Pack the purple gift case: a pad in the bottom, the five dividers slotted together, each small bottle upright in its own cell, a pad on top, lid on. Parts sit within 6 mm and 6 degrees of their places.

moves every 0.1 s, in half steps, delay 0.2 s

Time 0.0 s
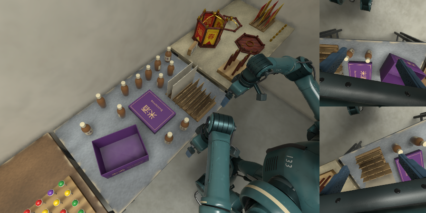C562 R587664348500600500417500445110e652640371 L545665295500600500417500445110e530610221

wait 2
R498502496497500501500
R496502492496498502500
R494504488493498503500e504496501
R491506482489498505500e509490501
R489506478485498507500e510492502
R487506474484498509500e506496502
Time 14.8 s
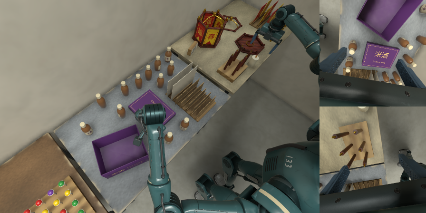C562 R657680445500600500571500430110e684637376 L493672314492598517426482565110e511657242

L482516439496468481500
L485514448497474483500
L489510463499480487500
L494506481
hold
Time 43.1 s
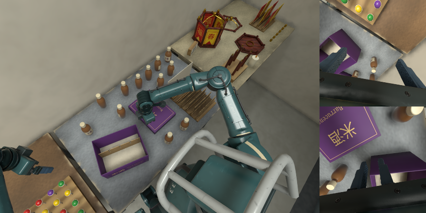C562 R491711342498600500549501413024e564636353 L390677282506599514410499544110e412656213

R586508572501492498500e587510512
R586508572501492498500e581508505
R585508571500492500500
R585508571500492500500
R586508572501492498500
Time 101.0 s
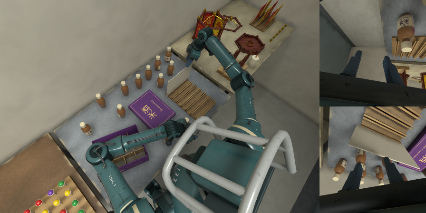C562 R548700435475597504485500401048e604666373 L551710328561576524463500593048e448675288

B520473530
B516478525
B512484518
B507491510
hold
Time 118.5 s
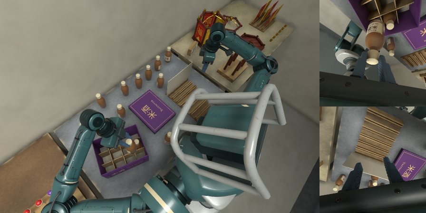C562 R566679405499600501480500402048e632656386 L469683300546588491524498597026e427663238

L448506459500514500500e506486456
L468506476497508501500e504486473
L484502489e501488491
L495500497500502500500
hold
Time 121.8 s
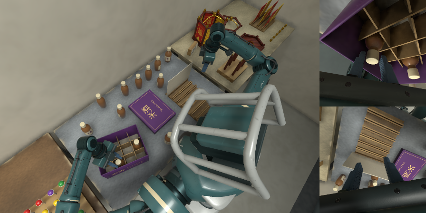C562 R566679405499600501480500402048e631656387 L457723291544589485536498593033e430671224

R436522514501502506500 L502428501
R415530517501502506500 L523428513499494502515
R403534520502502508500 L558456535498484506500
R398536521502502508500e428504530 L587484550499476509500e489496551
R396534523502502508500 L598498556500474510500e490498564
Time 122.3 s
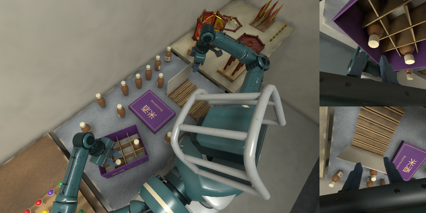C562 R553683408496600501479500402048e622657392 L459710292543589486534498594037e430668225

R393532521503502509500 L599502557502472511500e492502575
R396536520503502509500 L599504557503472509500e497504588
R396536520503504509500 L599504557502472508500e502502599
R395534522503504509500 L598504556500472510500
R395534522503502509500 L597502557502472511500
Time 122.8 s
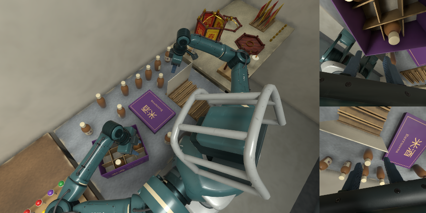C562 R525692413489599502477500403048e601660400 L484708306538593496511500599048e427668244

R396534523503502509500 L597502557502474511500
R396534523503502509500 L595504556502474508500
R398534521503502509500 L588504552502474508500
R400534521502502508500 L572502540503480507500e546482588
R407530518503502507500e416500478 L547500527501486506500
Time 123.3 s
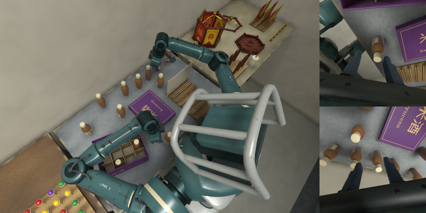C562 R496702420482598504474499403048e578664400 L511709321529596504486500599048e434667275

R425522516503502507500 L524500514
R448512512504502505500 L510500507
R473510508502502504500
hold
hold
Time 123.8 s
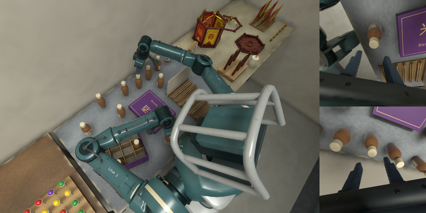C562 R475709424477597505473499404048e557665395 L522709327524597507475500597048e442663290

hold
R500514500500500500496 L501514498500498500496
R500532500 L501532498
R500552500 L500552500
R500564500502500501500 L500564500
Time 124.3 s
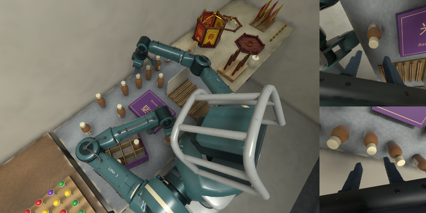C562 R474710424476597506472499404044e557666395 L523710327525597507475500597048e442664289

R500558500 L500558500
R501540498 L498540499
R500520500 L498520499
R500506500
hold
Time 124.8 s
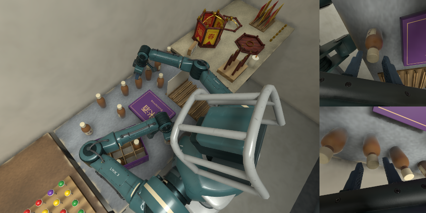C562 R474724424475597507472499404044e557672394 L523724327525597507475500597044e443672288

hold
R500500500500500500460 L500500500500500500460
R500500500500500500460 L500500500500500500460
R500500500500500500460 L500500500500500500460
hold
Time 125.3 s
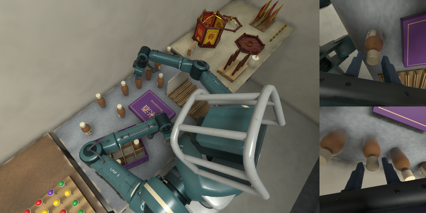C562 R474725424475597507472499404036e557673394 L522725327525597507474500597036e443672288

hold
hold
R500498500 L500498500
R500488500 L500488500
R500470500 L500472500
R500442500 L502448501
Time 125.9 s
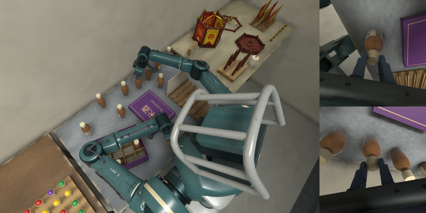C562 R474725424475597507472499404026e557673394 L522725327525597507474500597026e443672288

R501420496500498500500 L498426499
R502410477500496500500e504456508 L487410498
R501414452500492500500e512462508 L469408496
R505436426500488500500e520476509 L447420492501496498500
R507456405500486500500e523488509 L426432490501494498500
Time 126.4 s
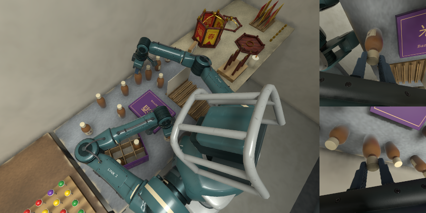C562 R474707421475597506474500403026e558666395 L521707327525597507475500597026e442664288

R509468396500484500500e517492507 L416438491500494500500
R507466395499482502500 L414438491
R510466395498482499500 L413442488502496501500
R510466395498482499500 L410446489502494501500
R508468394500482500500 L406458488499494502500
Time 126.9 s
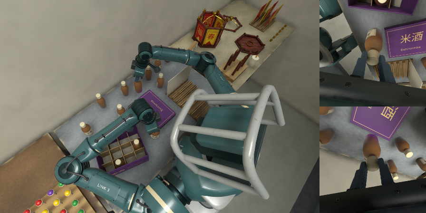C562 R476695393475597503490500401026e562661397 L497687324525597509470499595026e431655269

R508468394499484502500 L400470489499494502500
R508472394498484499500 L399486488500494500500
R508476394498482499500 L397498487500494500500
R507482391500482500500e464488485 L394510488500494500500
R509486392499482502500e465484483 L399516488500494500500
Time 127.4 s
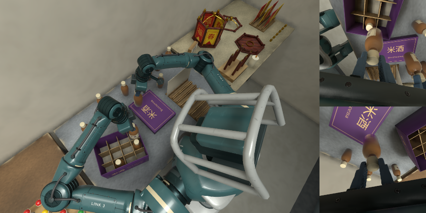C562 R478688367475597499504500400026e558659396 L474681321524597510466499594026e428655255

R510494390500482500500 L407518487499494502500
R509498392500482500500 L420518489499494502500
R507496391498482499500 L441510493
R510498390498484499500 L465506495e501496488
R510498390499484502500 L484502499
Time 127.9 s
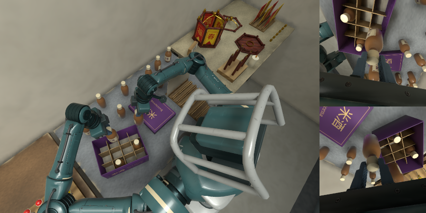C562 R481686334476597494522500403026e544656388 L447685318523597511461498592026e427659242

R509498392499482502500
R508500401500484500500
R507500412500486500500
R507498437500490500500
R506496460500494500500
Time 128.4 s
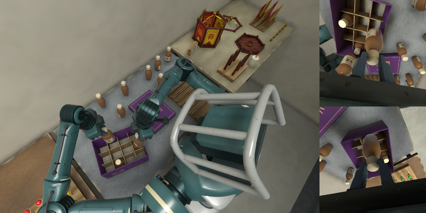C562 R483686309477597491535500406026e532654378 L445685318523597511460498592026e427658242

R503498482
hold
hold
hold
R499510502499498502500 L501510498
R499526502 L501526498500498500500
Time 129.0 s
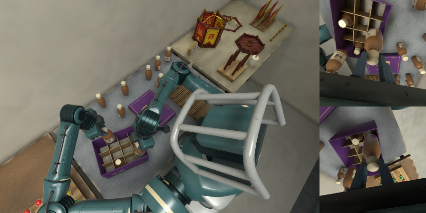C562 R483686301477597490539500408026e527653372 L445685318523597511461498592026e427658242

R500550500 L500552500
R501570498 L500568500
R502572501 L500570500
R502566501 L500564500
R502568501 L501570498
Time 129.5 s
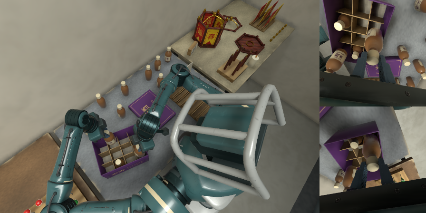C562 R483696302477597490540500408026e527659374 L445696318522597512460498591026e427662240

R500574500 L501576498
R500574500 L500574500e503520492
R501564498 L500564500
R503546499 L500546500
R502528501 L500528500
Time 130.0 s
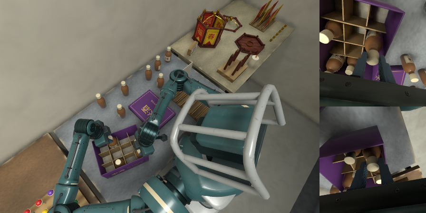C562 R483716302477597490539500408026e529669374 L445715318522597512460498591026e428670237

R500512500 L500512500
hold
hold
hold
R500500500500500500514 L500498500501500498515
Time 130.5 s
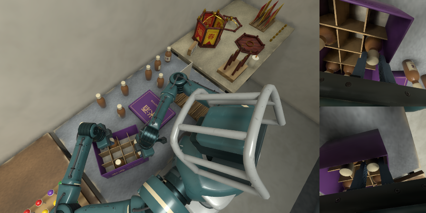C562 R483723302477597490539500408026e530673374 L445723318522597511459498591026e428672237

R500500500500500500507 L500498500501500498507
L499500497500500500500
hold
R502492501 L500494500
R500482500 L500482500
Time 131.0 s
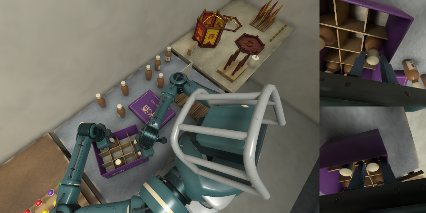C562 R483723302477597490539500408033e530673374 L445723318522597512460498591033e428672237

R500460500e496474502 L502462501
R500434500e493460500 L500438500
R505432521500500500515e507458515 L502432518503494499515
R512452557500502500500e536476542 L505450552507482497500
R517476587498504499500e561490559 L507474581509474494500
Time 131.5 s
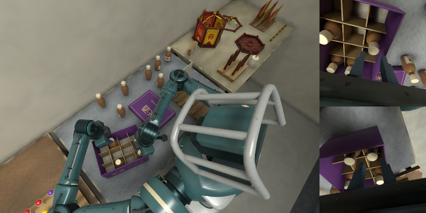C562 R483713302477597490540500408033e529668375 L445712319522597512459498591033e428669237

R521492602498504499500e574500561 L507490592510470492500
R523500604500504500500 L507500595513468492500
R523502604501504498500 L509502596513466492500
R522502605501504498500 L507502595513466492500
R521502607500504500500 L507502595513466492500
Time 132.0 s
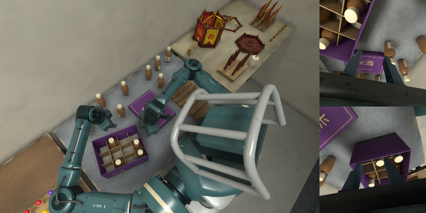C562 R489708329476597490536499407048e550666392 L448707343524593529434494575048e428669254

R522502605500504500500 L506502597513466492500
R523502604501504498500 L506500597513466495500
R522502605501504498500 L506502594513466495500e519504560
R522502605502504501500 L506502594513466492500e522502556
R522502605502504501500 L504500596513466492500e527504560
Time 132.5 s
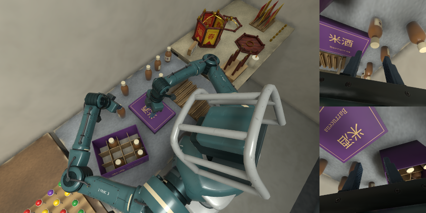C562 R495708355477597491533499406048e569666399 L449707367520588544416493553048e432672267

R522500605500504500500 L504500596513466495500e530502562
R522500605500504500500 L504500596513468495500e534498563
R522502605501504498500 L504500596515468493500
R523502604501504498500 L503500590513468492500
R523502604500504500500 L502502584512468494500
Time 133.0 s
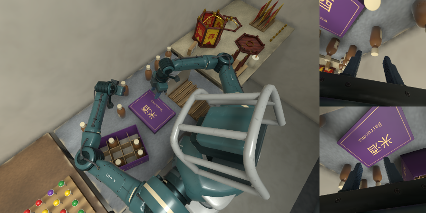C562 R501709384475597492530500405048e587666401 L451707392511581558403496525048e440672284

R522502605500506500500e520492499 L501500572511474495500
R524502606 L502500550507482497500
R521500600503504499500 L499500526506490499500
R519502591503504499500 L500502510
R515502573 L499502502500498500500
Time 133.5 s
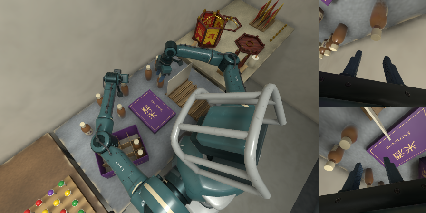C562 R507709412476597492526499404048e593665400 L452707410502576565400501502048e452671299

R510500548500502500500
R505500525
hold
R499500502
hold
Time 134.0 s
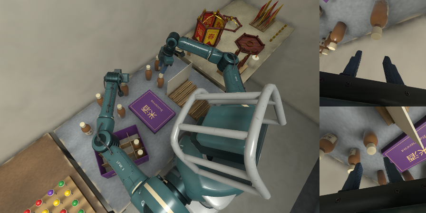C562 R511709426476597493524499403048e592665400 L452708411501575566400501501048e453671300

hold
R500514500502500501496 L500514500500500500496
R501530498 L500532500
R501552498 L500554500
R500564500 L500564500
R500558500 L500558500
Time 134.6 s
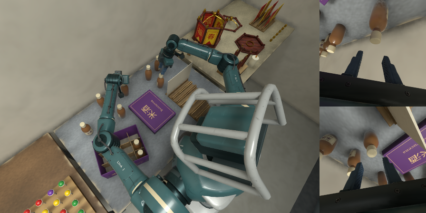C562 R510713426475597494524500403044e593666400 L452712411501575566400501500044e453673300

R500542500 L500540500
R500520500e503500499 L500518500
L500506500
R502498501
hold
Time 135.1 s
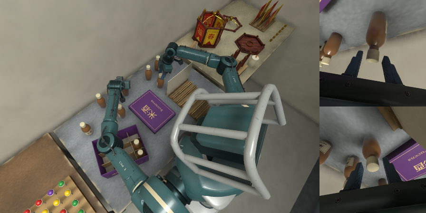C562 R510725426475597494524500403044e593670400 L452724411501575566400501500044e455679300

R500500500
hold
R498500499
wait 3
R500500500500502500460 L500500500500500500460
R500500500500502500460 L500500500500500500460
R500500500500500500460 L500500500500500500462
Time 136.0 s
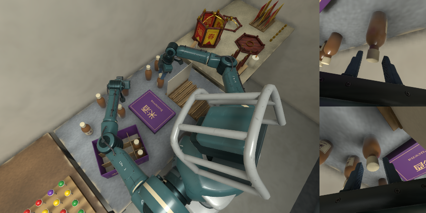C562 R510725426475597494524500403044e593670400 L452723411501575566400501500044e455679300

hold
hold
hold
R500492500 L500494500
R500480500 L500484500
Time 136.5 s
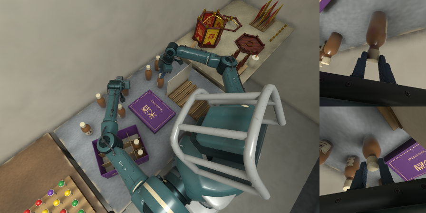C562 R510725426475597494524500403026e593670400 L452723411501575566400501500026e455679300

R500454500 L500458500
R498424499 L501432498
R494410484 L500414490502502501500e475458490
R482412459 L500408476502506501500e464456478
R473430433500502500500 L500414451500512500500e454468458
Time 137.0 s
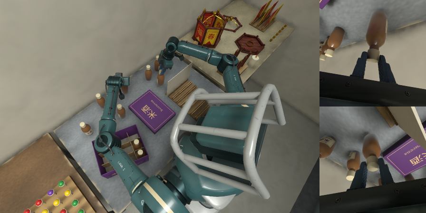C562 R510713426475597494524500403026e593667400 L452713411501575566400501501026e454676300

R465452410500504500500 L501428428500520500500e444480440
R460466399 L499440414500524500500e442486426
R460470397500502500500 L501446408500524500500
R460470399500502500500e458484500 L501452403501524498500
R460470399499504502500e454482500 L501460401501526498500
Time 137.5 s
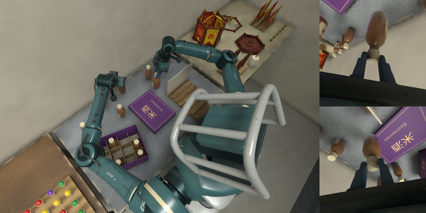C562 R502699404475597495522500402026e589662401 L452693394510575565401500516026e441668287

R460470397e445482496 L501470396500526500500
R460470397500502500500e437482493 L502478395500526500500
R461470398500504500500e430478488 L501486393500526500500
R461474398 L500496391498528499500
R459476398500502500500 L500500391500528500500
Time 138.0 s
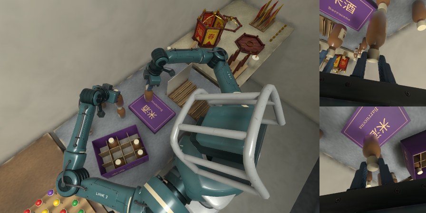C562 R491691377475597496519500402026e576657400 L452684366524575562407499538026e430667264

R460480397500502500500 L500500391500526500500
R458484396499504502500 L499500390500526500500
R459490394499504502500 L499500390500526500500
R460494399e425482458 L500500391498526499500
R463496406500502500500e430482454 L500500391498526499500
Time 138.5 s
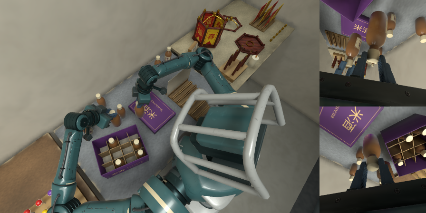C562 R480686349475597496516500401026e555652394 L452684337537575554419498559026e428670240

R472498425e445486460 L500500395501526498500
R482500449500502500500e463490469 L498500404501524498500
R489498473 L499500424500518500500
L501500450500512500500
L501500471500508500500
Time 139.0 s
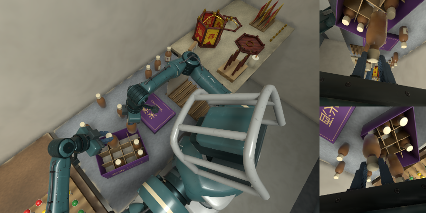C562 R472686329476597497514500401026e538648383 L451684310548576545434498575026e432668217

R500498500
R500498500
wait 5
R502498501
hold
hold
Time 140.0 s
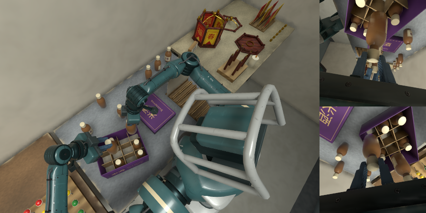C562 R471686328475597496514500401026e537648382 L451685305550576542437498578026e434667211

hold
R501512498 L498510499
R501528498 L498526499498500499500
R501550498 L501550498
R500568500 L501570498
R502572501 L500572500
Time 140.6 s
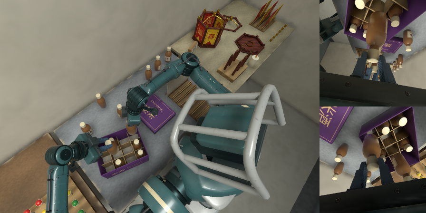C562 R472689328475597496514500401026e537650383 L451687305550576542437498578026e435667211

R502566501 L500564500
R501568498 L500568500
R501576498 L498576499e505510493
R500574500 L501574498e503510499
R502564501 L500564500
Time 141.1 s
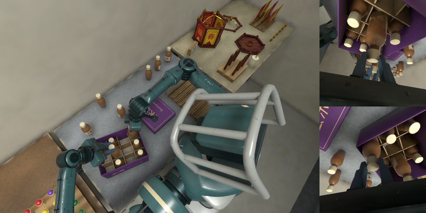C562 R472709328475597496514500401026e538663384 L451708305550576542437498578026e437671208

R502546501 L501546498
R500528500 L499528497
R500512500 L498512499
hold
L500500500
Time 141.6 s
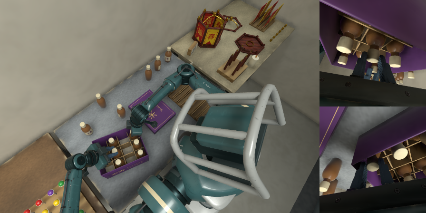C562 R471723329475597496513500401026e538669383 L451722305550576542437498578026e437674208

hold
R500500500500500500515 L500502500500500500515
R500500500500500500507 L500502500500500500507
hold
hold
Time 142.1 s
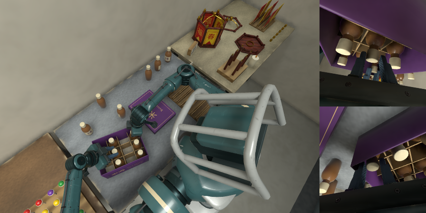C562 R471723328475597496514500401034e538669383 L451722305550576542437498578033e437674208

R500498500 L500498500
R500488500 L500488500
R500472500e499480502 L500472500
R500446500e501468506 L500448500
R503428507499502502515e504458508 L501432506500500500515
R513440538501508503500 L500442534497502505500
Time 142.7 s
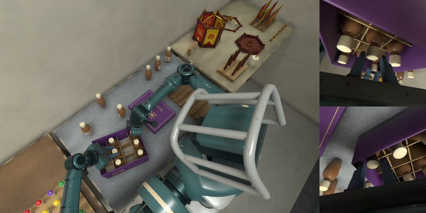C562 R471720329475597496514500401033e538667384 L451719305550576542437498578033e437673208

R525462573502516504500 L499462568492506512500
R530486597503520507500 L498484591490508515500e464520611
R533498603504522508500 L498498601489506516500e470512620
R535502604504522508500 L497504603489506519500
R535502604504522508500 L498504601489506519500
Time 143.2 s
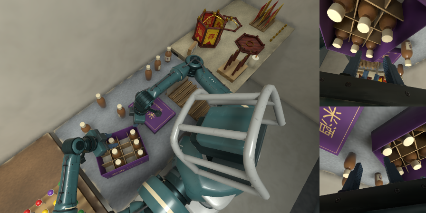C562 R477708345471596501502502400048e553660393 L451707320545582535441498580048e430675230

R534502606504522508500 L498504601489506516500
R534502606504522508500 L498504601489506516500
R532502605504522508500 L497504603489508519500
R533500603504522508500e572496511 L498504601489508519500
R535500604504524508500 L497504593491506516500e537472608
